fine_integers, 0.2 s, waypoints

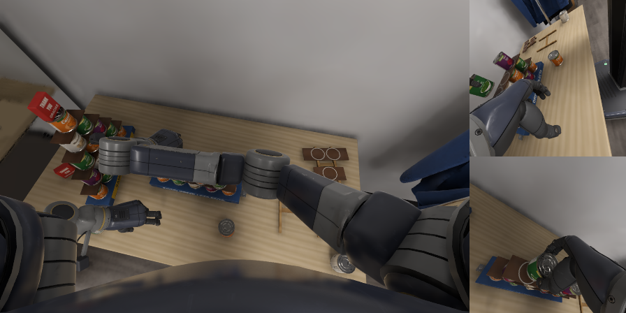R 398 206 232, 0 0 -100, 93 -37 0, 50, tips 15 14 125, 24 78 125, 6 78 125, -10 43 56, -22 42 51. L 203 291 116, 0 0 -100, -31 95 0, 68, tips 15 -5 125, 24 -88 125, 6 -88 125, -10 -40 66, -21 -39 59. Base. Head 0 63. Camera 95 4 812, 45 0 -89, 0 -100 0
39838,20650,23179,25954,17615,-26,4965,1519,1368,12451,2379,7849,12546,608,7817,12536,-1049,4326,5571,-2199,4173,5088,20305,29145,11606,-5003,30995,-37,6838,1514,-485,12453,2391,-8815,12542,612,-8830,12538,-997,-4018,6573,-2113,-3882,5950,0,0,0,-16,11002

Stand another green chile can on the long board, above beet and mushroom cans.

39335,21791,23202,25956,17636,-4,3483,1755,4839,11515,2220,5990,12227,583,5972,12017,-1072,4359,5550,-2156,4169,5085,20348,29106,11625,-4997,30997,-25,6856,1524,-459,12458,2388,-8833,12541,606,-8827,12542,-1003,-4028,6585,-2080,-3877,6008,-2,-1,-2,-19,11000
